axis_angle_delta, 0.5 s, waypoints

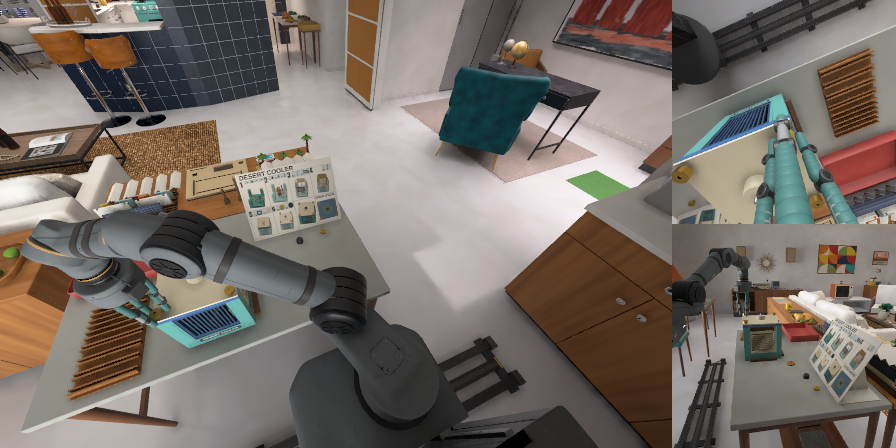R 430 486 243, -1 1 -100, -34 94 1, 36. Base. Camera 14 139 875, 62 -25 -74, -37 -93 0

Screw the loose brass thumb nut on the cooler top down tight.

position: 0.0 0.1 0.0; rotation: -0.04 0.02 -1.00 11.8; gripper: 0.0
base: 0.0 0.0 0.0
